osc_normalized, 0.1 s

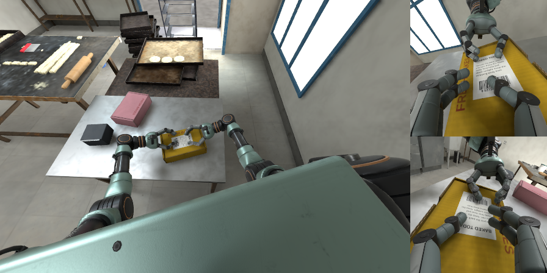R 503 -37 91, 7 94 -34, 93 6 36, 34, tips 0 -28 146, 12 23 146, -12 23 147. L 525 43 89, 7 -94 -34, -93 6 -36, 28, tips 0 22 146, 12 -22 147, -12 -22 147. Base. Camera 113 -18 747, 49 -14 -86, -28 -96 0

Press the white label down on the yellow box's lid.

[0.046, -0.001, 0.000, 0.000, 0.000, 0.000, 0.38, 0.000, 0.007, 0.003, 0.000, 0.000, 0.000, 0.000, 0.000, 0.000, 0.000, 0.000, 0.000, 0.000, 0.000, 0.000, 0.49, 0.000, 0.000, 0.000, 0.000, 0.000, 0.000, 0.000, 0.000, 0.000, 0.000, 0.000, 0.000]
